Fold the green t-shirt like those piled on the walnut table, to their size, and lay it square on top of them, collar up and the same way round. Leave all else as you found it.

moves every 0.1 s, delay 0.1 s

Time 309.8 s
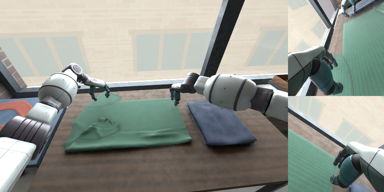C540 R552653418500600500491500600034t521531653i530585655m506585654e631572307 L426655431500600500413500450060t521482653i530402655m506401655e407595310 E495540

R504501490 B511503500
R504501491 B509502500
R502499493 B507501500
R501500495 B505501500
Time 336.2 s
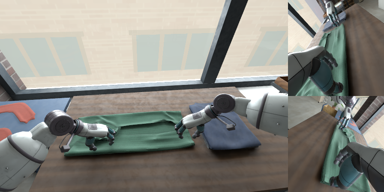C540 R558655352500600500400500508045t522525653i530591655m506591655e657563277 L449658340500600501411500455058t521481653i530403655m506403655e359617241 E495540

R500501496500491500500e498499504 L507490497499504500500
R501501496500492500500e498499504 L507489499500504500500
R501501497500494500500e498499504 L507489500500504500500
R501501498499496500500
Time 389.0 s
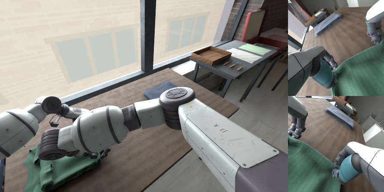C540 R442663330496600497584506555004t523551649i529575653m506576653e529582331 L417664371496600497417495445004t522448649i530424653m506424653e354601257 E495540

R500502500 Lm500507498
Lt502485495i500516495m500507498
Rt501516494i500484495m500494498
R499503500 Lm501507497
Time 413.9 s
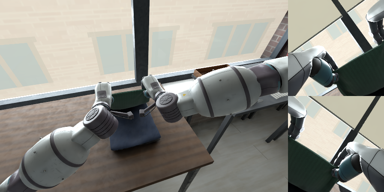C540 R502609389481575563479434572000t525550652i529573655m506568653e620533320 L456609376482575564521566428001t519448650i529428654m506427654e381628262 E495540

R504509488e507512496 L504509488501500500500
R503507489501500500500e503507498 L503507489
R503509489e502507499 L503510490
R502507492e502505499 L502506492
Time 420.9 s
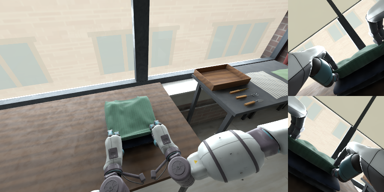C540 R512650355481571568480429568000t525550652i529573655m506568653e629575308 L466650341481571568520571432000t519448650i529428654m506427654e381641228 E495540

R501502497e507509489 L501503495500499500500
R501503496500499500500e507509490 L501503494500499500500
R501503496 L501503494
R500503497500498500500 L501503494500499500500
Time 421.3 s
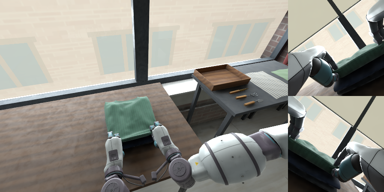C540 R512651354480571568480429568000t525550652i529573655m506568653e631578305 L466651340480570568521571433000t519448650i529428654m506427654e382641227 E495540

R500501498 L501502495500498500500
R501502497 L501502495
R501502497500499500500 L501502496e500500501
R500502498 L500502497
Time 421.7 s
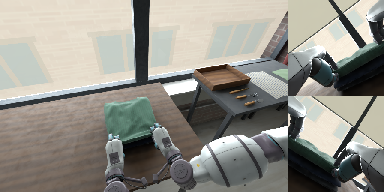C540 R513652352478571567479429567000t525550652i529573655m506568653e632579304 L467652337478571567522571433001t519448650i529428654m506427654e383643225 E495540

L500501499
hold
hold
hold
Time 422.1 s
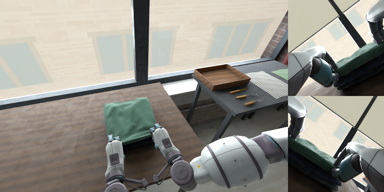C540 R513652352478571567478429567000t525550652i529573655m506568653e632579304 L467652337478571567522571433001t519448650i529428654m506427654e383642226 E495540

hold
Lt505481493
Rt499515494i501486495m500497499 Lt504488496i500512496m500506498
Rt497500499i501496498m500504501 Lt503502501i501503499m500500499
Rt496490501i501503499m500508501 Lt502511502i501496500m500497500
Rt496489501i500505500m500508501 Lt502512502i500495500m500496500
Rt497489502m500507501 Lt501511502i500494501m500496501
Rt498491501m500502500 Lt500505501i500498501m500498501
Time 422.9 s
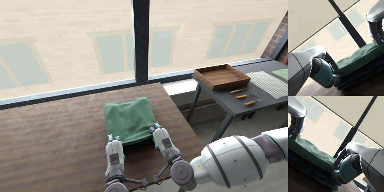C540 R513652352478571567478429567010t522544652i530574654m506575654e632579304 L467652337478571567522571433012t521457652i530425654m506425654e383642226 E495540

hold
Rt499491501i500501500m500501500 Lt500503500i500499500m500499500
Rt499489501i500503500m500502500 Lt500504500i500498500m500498500
Rt499489501 Lt500505500
Rt499489501
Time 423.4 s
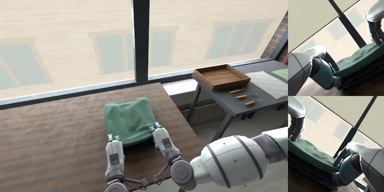C540 R513652352478570567478429567018t521539652i530578655m506578654e633579304 L467652337478571567522571433020t522463653i530422655m506422655e383642226 E495540

Rt500488502i500502500m500502500 Lt499503500i500498500m500498500
R501502499t500487502i500502500m500503500 L500500499t499504500i500497500m500497500
R501502498t500486502i500503500m500503500 L501500498i500498500m500498500
R502502496t500484501i500504500m500505500 L501500496t500504500i500496500m500496500
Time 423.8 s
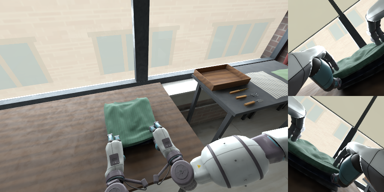C540 R513652351478571567478429567028t521533653i530581655m506581654e633578304 L467652336478571567522571433028t521467653i530419655m506419655e383642226 E495540

R502502495t500492500i500502500m500502500 L502500495t501500500i500498500m500498500
R502500493t500501499i500505500m500505500 L502500493t501502500i500495500m500495500
R502500490t500506500 L503500490t501500500i500498500m500499500
R504499488t500503500i500506500m500506500e503500497 L504499488t500503500i500496500m500496500
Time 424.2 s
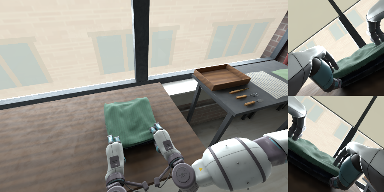C540 R513652349478571567478429567042t521523653i530586655m506586654e633579302 L468652334478571567522571433034t522469653i530415655m506415655e383643224 E495540

R504499485t500502500i500503500m500503500e504500496 L504499486t500501500i500499500m500499500
R505497483t500497500i500505500m500505500e505500494 L505498483t500504500i500496500m500496500
R505496481t500499500i500501500m500501500e506501493 L505496481t500501500i500499500m500499500
R506493480t500496500i500504500m500504500 L506493480t500504500i500496500m500496500
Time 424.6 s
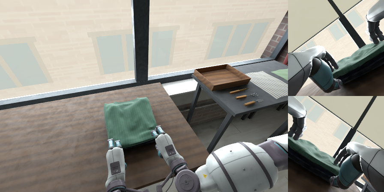C540 R515652343478571567478429567046t521525653i530591655m506591654e635580301 L470652328478571567522571433039t522472653i530412655m506412655e384643221 E495540

R506491479t500499500i500501500m500501500e511504486 L506490480t500501500i500499500m500499500
R506487480t500496500i500504500m500504500 L506487480t500504500i500496500m500496500
R505485481t500499500i500501500m500501500 L506485481t500501501i500499500m500499500e503502495
R504482484t500496500i500504500m500504500 L505483483t500504501i500496500m500496500e504503498
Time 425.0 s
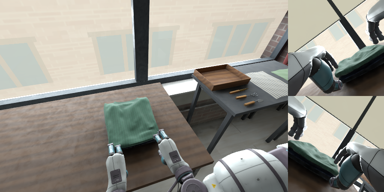C540 R518647334478571567478429567051t521522653i530594655m506594654e639580296 L472647320479571567522571433045t521474653i530409655m506409655e384644217 E495540

R503482486t501499500i500501500m500501500 L504483486t500501500i500500499m500499500e504503498
R503483489t501496500i500504500m500504500 L504483488t500504500i500496500m500496500e505503498
R503484490t500493500i500506500m500506500 L503483490t500507500i500494500m500494500
R502489493t500492500i500507500m500507500 L502489493t500510499i500490500m500491499
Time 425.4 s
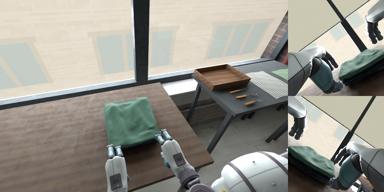C540 R519640329478571567478429567057t522519653i530597655m506597654e643578293 L474640314479571567522571433051t521477654i530406655m506406655e386645216 E495540

R501492496 L501492496t500509500i500492500m500492500
R501496498 Lm500495500
Rt500499500 Lt500502500
L500500500
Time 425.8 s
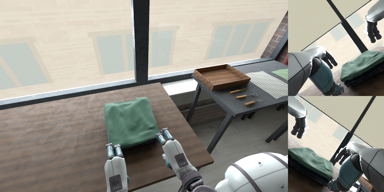C540 R520637327478571567478429567070t521513653i530603655m506603654e645577291 L474637312478571567522571433070t521487653i530397655m506397655e387646215 E495540

hold
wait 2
R499493504501500500500e506507486 L501496501e509502485
R497465519507500501500e516510463 L501487502501500500500e526503457
R497434532513500502500e518504451 L501477501502500501500e541498436
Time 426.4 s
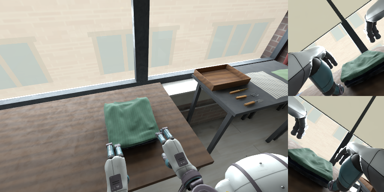C540 R520635328478570568478429566070t521512653i530603655m506603654e646579289 L474636313478571567522571433070t521487653i530397655m506397655e388647213 E495540

R499417535515500502500e514497452 L500470499e548492431
R499419529513499501500e508497457 L500469499e553489435
R499433522509499501500e502504460 L499474499501500500500e555488440
R499452514506500501500e497512460 L500482499e556487444
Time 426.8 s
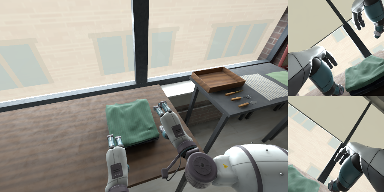C540 R517613351477556579479418553070t521512653i530603655m506603654e650590280 L473635322478570568522572434070t521487653i530397655m506397655e406656197 E495540

R500476505e492520457 L500493497499500500500e554485448
R501513492497500500500e492533451 L501502496498500500500e550489454
R504571463485500499500e497540441 L500506496e532494471
R506602441478500499500e502536440
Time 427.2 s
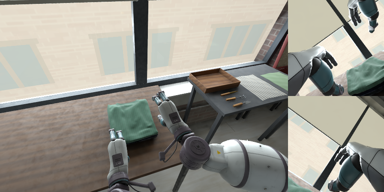C540 R517616360477557579479418553070t521512653i530603655m506603654e647604273 L473640330478571567522570432070t521487653i530397655m506397655e427659186 E495540

R504568454485500499500e503519460
R501523482e501505486
hold
hold
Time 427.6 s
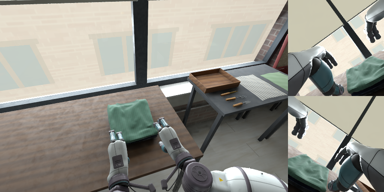C540 R518640344478570568478429567070t521512653i530603655m506603654e647613257 L472640329478571567522571433070t521487653i530397655m506397655e430658183 E495540

hold
hold
hold
hold
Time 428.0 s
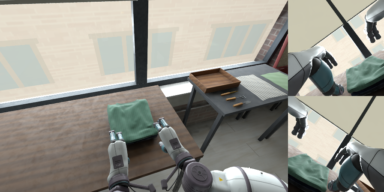C540 R518640344478570567478429567070t521512653i530603655m506603654e647613257 L472640329478571567522571433070t521487653i530397655m506397655e430658183 E495540

hold
hold
hold
hold
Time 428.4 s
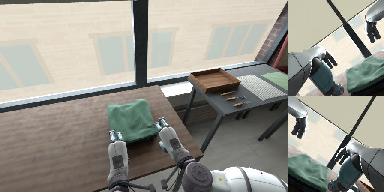C540 R518640344478571567478429567070t521512653i530603655m506603654e648613256 L472640329478571567522571433070t521487653i530397655m506397655e430658182 E495540

hold
hold
hold
hold
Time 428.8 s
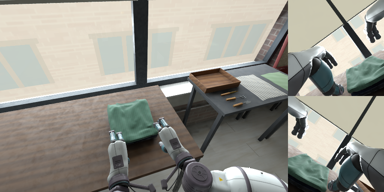C540 R518640344478570567478429567070t521512653i530603655m506603654e648613257 L472640329478571567522571433070t521487653i530397655m506397655e430658182 E495540

done
